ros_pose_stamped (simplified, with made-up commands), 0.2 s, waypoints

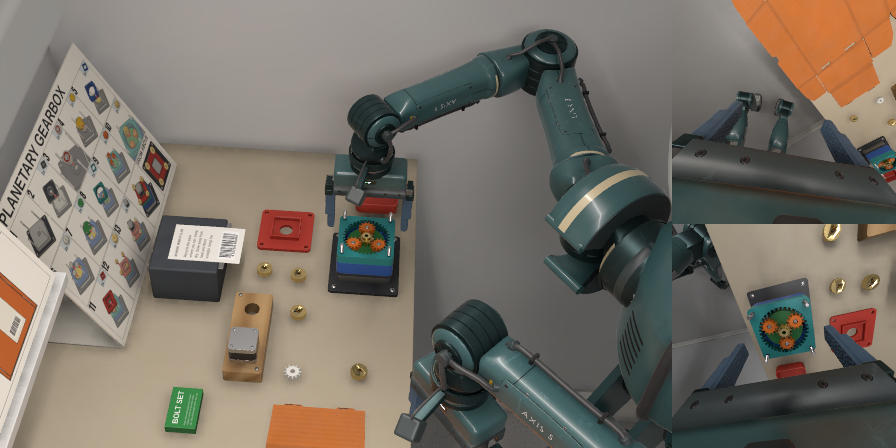R 205 -538 108, 0 0 -100, 80 -60 0, 106. L 410 -73 246, 0 0 -100, 0 -100 0, 110. Base. Camera 877 372 1268, -39 -58 -72, -84 54 2
right_pose: {position: {x: 0.2048, y: -0.5375, z: 0.1084}, orientation: {x: 0.893, y: 0.450, z: -0.003, w: 0.001}}
right_gripper: {position: 0.1065}
left_pose: {position: {x: 0.4098, y: -0.0734, z: 0.2464}, orientation: {x: -1.000, y: 0.000, z: 0.000, w: 0.000}}
left_gripper: {position: 0.1100}
base: {forward: 0.0000, left: 0.0000, turn_left: 0.000}

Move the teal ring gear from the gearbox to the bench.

right_pose: {position: {x: 0.2054, y: -0.5368, z: 0.1074}, orientation: {x: 0.893, y: 0.449, z: -0.002, w: 0.000}}
left_pose: {position: {x: 0.4099, y: -0.0733, z: 0.2465}, orientation: {x: -1.000, y: 0.000, z: 0.000, w: 0.000}}
base: {forward: 0.0000, left: -0.0001, turn_left: 0.000}
